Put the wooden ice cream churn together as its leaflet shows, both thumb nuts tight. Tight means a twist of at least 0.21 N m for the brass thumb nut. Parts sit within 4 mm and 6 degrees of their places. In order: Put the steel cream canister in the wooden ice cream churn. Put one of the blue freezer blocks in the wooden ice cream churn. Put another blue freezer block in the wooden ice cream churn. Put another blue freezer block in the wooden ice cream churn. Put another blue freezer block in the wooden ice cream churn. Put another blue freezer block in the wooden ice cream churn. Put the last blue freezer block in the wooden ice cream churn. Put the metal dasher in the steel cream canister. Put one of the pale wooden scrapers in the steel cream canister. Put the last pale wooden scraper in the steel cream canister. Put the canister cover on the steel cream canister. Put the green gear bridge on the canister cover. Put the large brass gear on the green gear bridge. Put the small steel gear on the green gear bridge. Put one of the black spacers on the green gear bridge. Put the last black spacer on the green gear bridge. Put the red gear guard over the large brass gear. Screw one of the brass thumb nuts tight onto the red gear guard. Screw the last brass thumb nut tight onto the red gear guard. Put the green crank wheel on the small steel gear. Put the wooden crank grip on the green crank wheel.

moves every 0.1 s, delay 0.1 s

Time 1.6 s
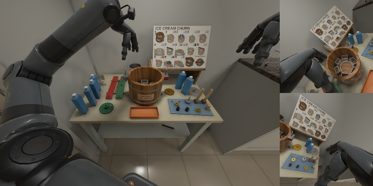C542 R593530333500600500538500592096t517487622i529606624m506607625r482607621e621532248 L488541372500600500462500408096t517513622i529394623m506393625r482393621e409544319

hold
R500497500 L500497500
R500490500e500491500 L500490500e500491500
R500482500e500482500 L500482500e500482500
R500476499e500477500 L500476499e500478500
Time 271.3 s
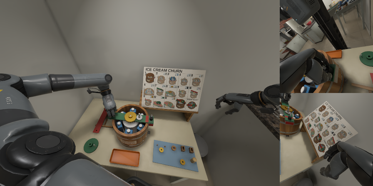C542 R618607336500600500452500588030t517524624i526570624m506570625r487540567e627538230 L452632347499600499449501586023t517473624i526431624m506436625r487458557e397547306

Lr500502506
L500498500m500499500r500501505
L500490500r500500504
L500481500t500503500i500497500m500497500
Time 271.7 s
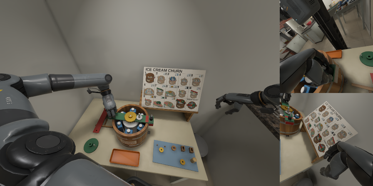C542 R618607336500600500452500588030t517524624i526570624m506570625r487540567e627538230 L452630347499600499449501586030t516477623i526430624m506430625r487460565e397546306

L500472499500499500500t500509500i501492500m500491500
L499467500500498500500t500514500i501486500m500486500
L496475503500497500500t500512500m500488500
L492486507499495500500
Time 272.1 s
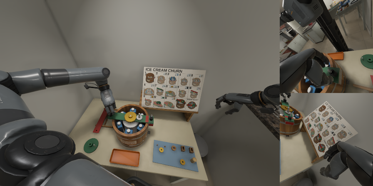C542 R618607336500600500452499588030t517524624i526570624m506570625r487540567e627538230 L451619347499600499447500585050t516486624i527420624m506419625r487460566e395541303

L485494514499490500500
L477499521500485500500
L469501526501481500500
L464500529501479500500
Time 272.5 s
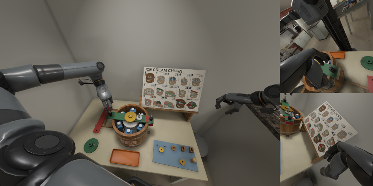C542 R618607336500600500452499588030t517524624i526570624m506570625r487540567e627538230 L443617354500600498433501574059t516491623i527416624m506415625r487460566e394540301

L464500530500478499500
L467503529500479499500
L472509525501481500500
L475518521501483500500
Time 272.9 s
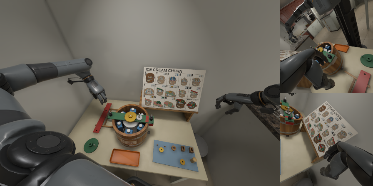C542 R618607336500600500452499588030t517524624i526570624m506570625r487540567e627538230 L428617367502600499412502548059t516491623i527416624m506415625r487460566e395542302

L479531517501484500500
L483543514501485500500
L488553510501487500500e506522510
L493558507501490500500e508526512
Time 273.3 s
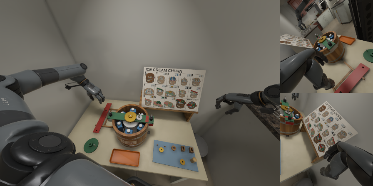C542 R618607336500600500452499588030t517524624i526570624m506570625r487540567e627538230 L420633374502600499403503526059t516491623i527416624m506415625r487460566e396551306

L497560503501492501500e509531511
L499561500500493501500e511535509
L500556500501494500500e513535509
L501550499501495500500e515532508
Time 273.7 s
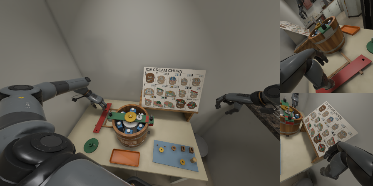C542 R618607336500600500452499588030t517524624i526570624m506570625r487540567e627538230 L418659375502600499401502513059t516491624i527416624m506415625r487460566e401566311

L501537499
L501523500501498500500
L500511500
hold
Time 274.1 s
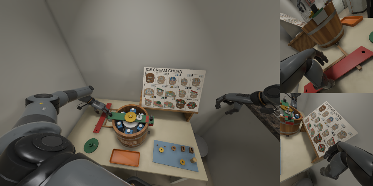C542 R618607336500600500452500588030t517524624i526570624m506570625r487540567e627538230 L418674375503600500400503508059t516491624i527416624m506415625r487460566e406574312

hold
hold
L501508500500501501500
L502516501499501501500
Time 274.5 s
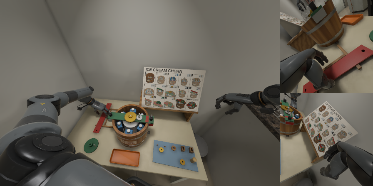C542 R618607336500600500452499588030t517524624i526570624m506570625r487540567e627538230 L418674376502600500400502508059t516491623i527416624m506415625r487460566e407575313

L502516501
L500513501t500496500i500504500m500503500
L500507500t500494500i499506500m500505500
Lm500505500
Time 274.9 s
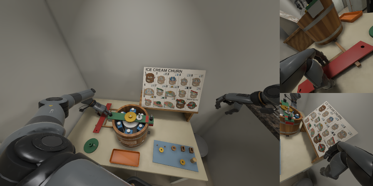C542 R618607336500600500452500588030t517524624i526570624m506570625r487540567e627538230 L419681376502600499400502509056t516490624i527417624m506416625r487460566e412581315

Lt500495500i499505500m500505500
Lt500496500i500505500m500505500
Lt500501500m500505500
Li500499500m500505500
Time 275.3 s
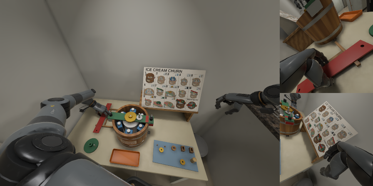C542 R618607336500600500452500588030t517524624i526570624m506570625r487540567e627538230 L419681376502600499400502509046t516486624i526424624m506423625r487460566e412581315

Lt501495499i500501500m500502499
L499500500t501483498i500506499m500505498r500500498
Lt502474495i499512498m500509497r500500497
Lt502474495i499513498m500512497
